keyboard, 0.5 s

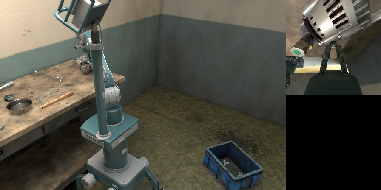R -433 711 1872, 19 98 5, 28 -10 95, 14. Base. Camera 1748, 1 49 87, 100 -1 0

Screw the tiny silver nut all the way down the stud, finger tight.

> a1 w4 k11 q58 l3
